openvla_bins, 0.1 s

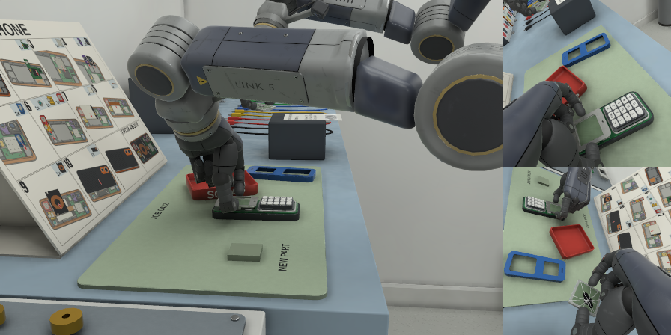R 16 -104 905, 9 97 21, -63 21 -75, 19, tips 17 23 107, 17 69 108, 6 45 63, -10 43 56, -22 42 51. L -20 51 673, 19 95 24, -11 26 -96, 25, tips 17 -19 107, 17 -74 108, 6 -45 64, -11 -43 56, -22 -41 51. Base. Camera 243, -2 -96 -26

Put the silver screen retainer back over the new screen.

128 128 128 128 128 128 9 128 128 128 128 128 128 128 128 128 128 128 128 128 128 128 128 128 128 128 128 128 74 128 128 128 128 128 128 128 128 131 128 129 130 128 128 129 128 128 128
